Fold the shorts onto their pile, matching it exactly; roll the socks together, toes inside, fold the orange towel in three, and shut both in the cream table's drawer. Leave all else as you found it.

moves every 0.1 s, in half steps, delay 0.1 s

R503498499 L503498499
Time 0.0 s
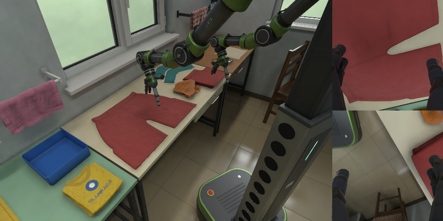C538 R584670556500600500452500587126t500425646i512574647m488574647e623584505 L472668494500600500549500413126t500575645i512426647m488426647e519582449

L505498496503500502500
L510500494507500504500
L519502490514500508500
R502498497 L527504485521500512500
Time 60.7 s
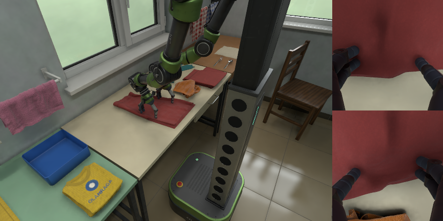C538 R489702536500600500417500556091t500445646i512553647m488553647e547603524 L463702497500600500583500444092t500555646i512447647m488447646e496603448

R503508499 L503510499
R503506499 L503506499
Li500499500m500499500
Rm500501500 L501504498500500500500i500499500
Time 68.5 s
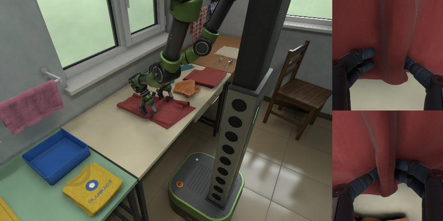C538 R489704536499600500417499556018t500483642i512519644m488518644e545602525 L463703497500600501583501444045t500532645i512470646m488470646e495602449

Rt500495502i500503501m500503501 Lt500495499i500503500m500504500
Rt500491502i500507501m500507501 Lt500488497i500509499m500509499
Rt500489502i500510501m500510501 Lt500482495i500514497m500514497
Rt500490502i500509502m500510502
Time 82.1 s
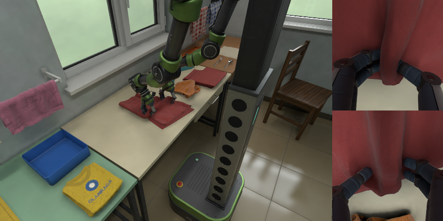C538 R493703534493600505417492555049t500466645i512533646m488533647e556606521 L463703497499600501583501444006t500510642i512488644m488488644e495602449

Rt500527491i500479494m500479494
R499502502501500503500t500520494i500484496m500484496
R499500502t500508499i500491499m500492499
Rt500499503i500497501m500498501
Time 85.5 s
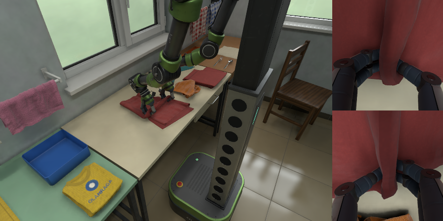C538 R492703535494600504417493555006t500490643i512513646m488512645e554605522 L463703497500600501583501444005t500510642i512488644m488488644e495602449

R501494498i500507501
R504496498t500488502i500509501m500510501
R506496497t500495500i500504500m500504500
R507496495t500494500i500506500m500506500
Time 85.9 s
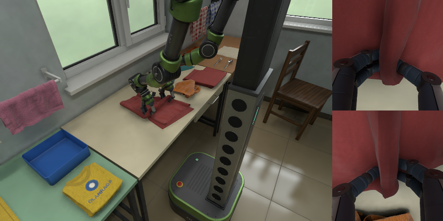C538 R492702535496600503417495556024t500479646i512520647m488520647e554605522 L463703497500600501583501444005t500510642i512488644m488488644e495602449

R508496493t500497500i500503500m500503500
R508498493t500494500i500506500m500506500
R508498493t500497500i500504500m500504500
R507496495t500494500i500506500m500506500
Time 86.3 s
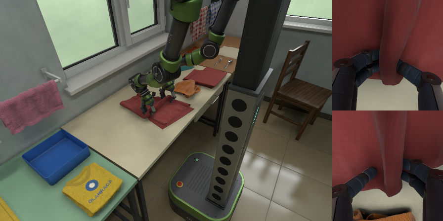C538 R493701534496600503417495556035t500473646i512525647m488525647e555606521 L463703497499600501583501444005t500510642i512488644m488488644e495602449

R507496495t500497500i500503500m500504500
R509498496t500494500i500506500m500506500
R510498494t500496500i500504500
R508502493502500504500
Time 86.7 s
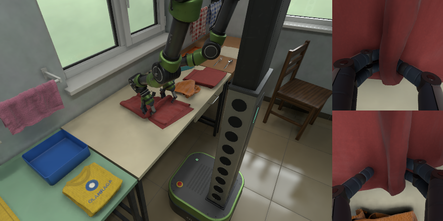C538 R495701533496600503417495556046t500468646i512531647m488531647e557606521 L463703497500600501583501444005t500510642i512488644m488488644e495602449

R507508495503500506500
R505514496
R504514498
hold
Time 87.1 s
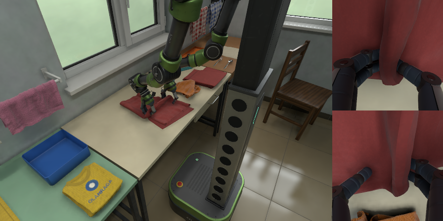C538 R496702533493600504417492555051t500465646i512533647m488534647e560607520 L463703497499600501583501444005t500510642i512488644m488488644e495602449

hold
R500506500502500501500
hold
Rt500498501
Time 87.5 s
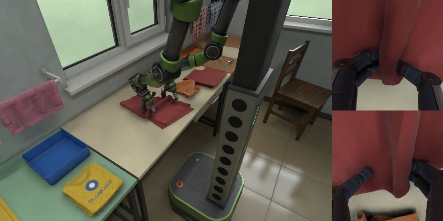C538 R496703533493600504417492555050t500466645i512533647m488534647e559606520 L463703497499600501583501444005t500510642i512488644m488488644e495602449

hold
Rt500498501
Rt500500501i500499500m500499500
R500506500t500504499i500496499m500496499
R499506502t500509499i500493499m500493499
R496506502t500516496i500488497m500488497
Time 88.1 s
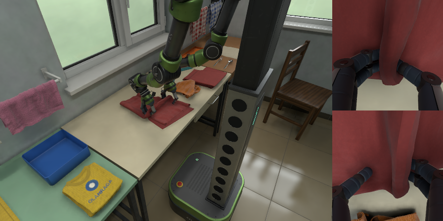C538 R496703533494600504417492555048t500467645i512532646m488532646e559606520 L463703497499600501583501444005t500510642i512488644m488488644e495602449

R494506503t500522494i500483496m500483496
R494504503t500519494i500484496m500484496
R496502502t500512497i500488498m500489498
R499500502t500503501i500494500m500495500
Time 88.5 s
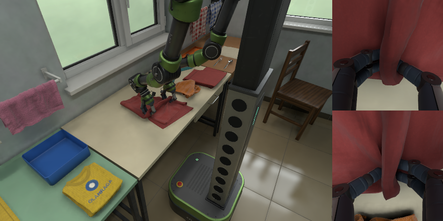C538 R494703533493600505417491555013t500487640i512517643m488517643e558606521 L463703497500600501583501444005t500510642i512488644m488488644e495602449

R499502502t500499503i500497501m500498501
R498502503t500497503i500500501m500500501
R496502502t500493503i500502501m500503502
R496502502t500491504i500505502m500505502
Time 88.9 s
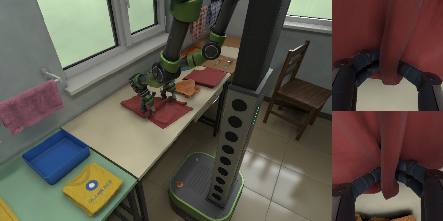C538 R494703534493600505417491555014t500486642i512517645m488517645e557606521 L463703497499600501583501444005t500510642i512488644m488488644e495602449

R496504502t500494503i500503502m500503502
R498504503i500502501
R498504503t500501500i500497499m500497499
R495506504t500506498i500492498m500492498
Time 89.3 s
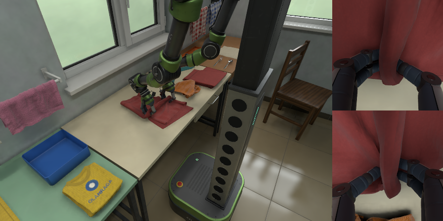C538 R493703534493600505417492555021t500482644i512520646m488521647e556606521 L463703497499600501583501444005t500510642i512488644m488488644e495602449

R495506504t500513495i500488496m500488496
R495504504t500519492i500483494m500483494
R495504504t500519491i500484493m500484493
R495502504t500518492i500484494m500484494
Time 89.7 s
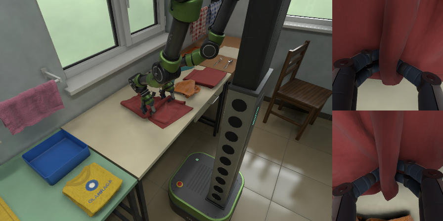C538 R492704535493600505417492555008t500489642i512513644m488513644e555605522 L463703497500600501583501444005t500510642i512488644m488488644e495602449

R495502504t500518491
R495502504
Rt500519491i500485494
R496504502
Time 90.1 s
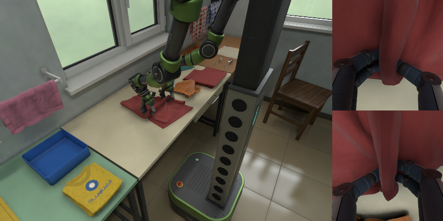C538 R491704535493600505417492555007t500489642i512512644m488512644e554605522 L463703497499600501583501444005t500510642i512488644m488488644e495602449

hold
Ri500484494
hold
Rm500484494
Rm500484493
Ri500484493
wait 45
Rt500517492i500486494m500486494
R499502502500500500500t500515493i500488495m500487495
Rt500514495i500489496m500489496
Rt500506499i500495499m500495499
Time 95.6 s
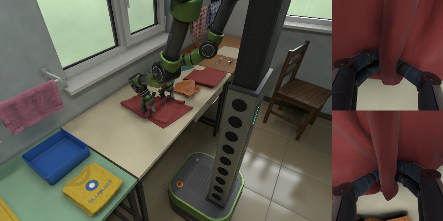C538 R491703536493600505417492555007t500488642i512512645m488512645e553605522 L463703497499600501583501444005t500510642i512488644m488488644e495602449

R500502500t500495502i500505501m500504501
R500502500500500500500t500491503i500507502m500507502
R500502500t500487503i500510501m500510501
Rt500487503i500510501m500510501
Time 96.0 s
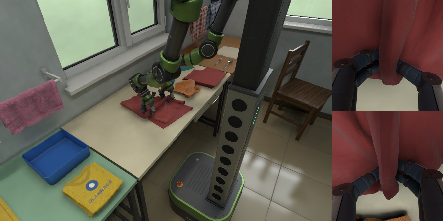C538 R491703536493600504417492555015t500485643i512517646m488517646e553605522 L463703497500600501583501444005t500510642i512488644m488488644e495602449

R503500499t500484502i500512500m500511500
Rt500485502i500510500m500509500
R504500498t500483502
R504500498t500486501i500502500m500502500
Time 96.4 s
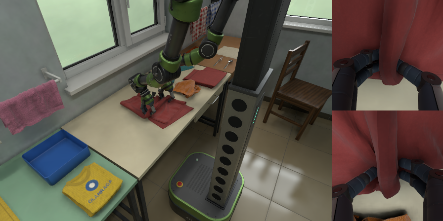C538 R491703536493600504417492555038t500474645i512529646m488528647e553605522 L463703497500600501583501444005t500510642i512488644m488488644e495602449

R504500498498500499500t500485501i500502500m500502500
R505500499i500501500
R503498499t500488500i500503500m500504500
R503496499t500492500i500503500
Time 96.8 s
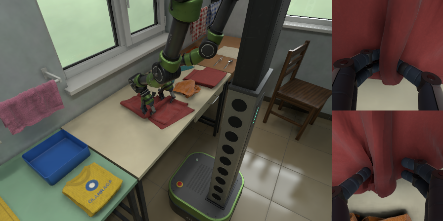C538 R491702536494600503417493555053t500461646i512531646m488530647e553605522 L463703497500600501583501444005t500510642i512488644m488488644e495602449

R503490499502500501500t500494500i500504500m500504500
R504482498504500505500t500498500m500503500
R504468498507500508500t500502500i500497500m500497500
R506452497507500511500i500502500m500503500
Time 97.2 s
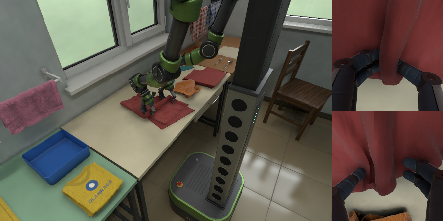C538 R491701536493600504417492555063t500454646i512534646m488534647e555605522 L463703497500600501583501444005t500510642i512488644m488488644e495602449

R507442495508500514500t500505500i500503500
R510442494510500515500t500505500
R517448491512500516500t500501500i500502500
R524452486512500519500t500503500i500498500m500498500
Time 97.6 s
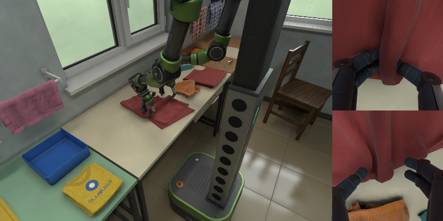C538 R492692535485598509418483555060t500459645i512536646m488536647e566608518 L463703497500600501583501444005t500510642i512488644m488488644e495602449

R532460481512500519500i500501500m500501500
R537470480511500518500
R540484479509500512500i500499500m500499500
R542494476505500507500t500502500i500500501m500499500
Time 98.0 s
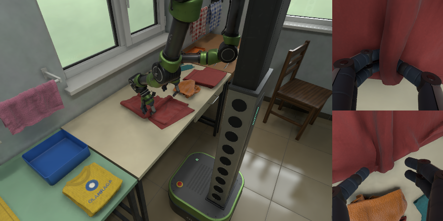C538 R498684532474595517421468553058t500461646i512536646m488536646e583608514 L463703497499600501583501444005t500510642i512488644m488488644e495602449

R544502475i500499500
R545506473t500506499i500496499m500496499
R547508474t500502500i500498500m500499500
R548510472t500505500i500496500m500496500
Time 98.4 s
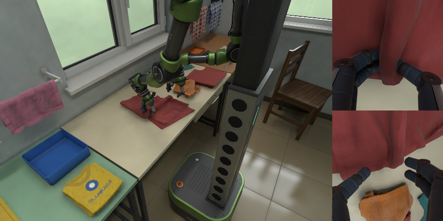C538 R505684528472594519422466552054t500464645i512535646m488535646e590607513 L463703497500600501583501444005t500510642i512488644m488488644e495602449

R547512474t500499500i500501500m500500501
R544514475t500499500i500501500
R539516476
R536520477499500497500
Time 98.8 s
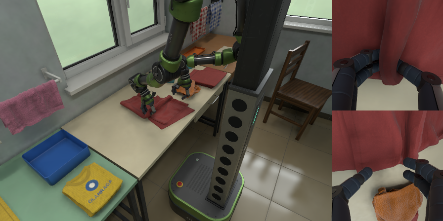C538 R513686524472594519422466552051t500465645i512533646m488533647e598606513 L463703497499600501583501444005t500510642i512488644m488488644e495602449

R531526478
R530534480498500496500
R526540483
R525540484
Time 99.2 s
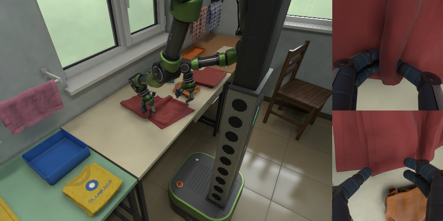C538 R519691520473594519421467553052t500465645i512534646m488534647e602605514 L463703497499600501583501444005t500510642i512488644m488488644e495602449

R521536487498500499500
R515528490
R508520493
R505510496
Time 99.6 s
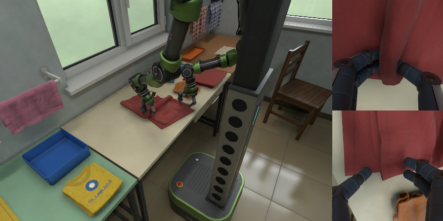C538 R523698518474595517421468553052t500465645i512534646m488534647e603605514 L463703497499600501583501444005t500510642i512488644m488488644e495602449

hold
hold
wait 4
R499500497
hold
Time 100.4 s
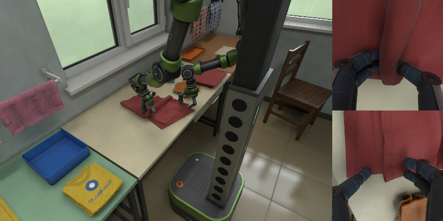C538 R523699517474595517421469553052t500465645i512534646m488534647e603605515 L463703497500600501583501444005t500510642i512488644m488488644e495602449

hold
hold
R503498495
R505498491
R509500489
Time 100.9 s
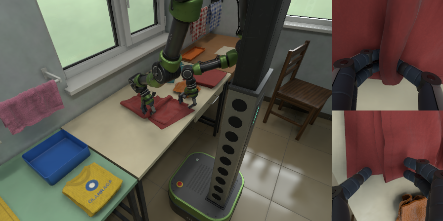C538 R523699517474595517421469553052t500465645i512534646m488534647e603605515 L463703497500600501583501444005t500510642i512488644m488488644e495602449

R510502487
R511504485
R509504484
R507506488
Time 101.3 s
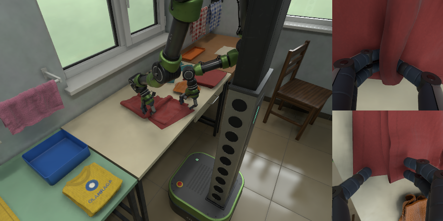C538 R525699514474595517421468553052t500465645i512534646m488534647e604604516 L463703497499600501583501444005t500510642i512488644m488488644e495602449

R505508491
R503510495
R501510498
R501510498
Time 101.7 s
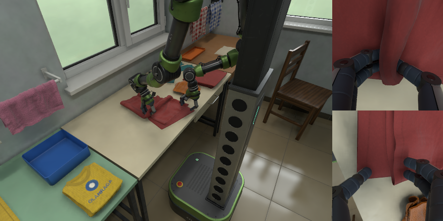C538 R526701513474595517421469553052t500465645i512534646m488534647e604605517 L463703497499600501583501444005t500510642i512488644m488488644e495602449

R501508498
hold
R500506500500500500500
Rt500498501
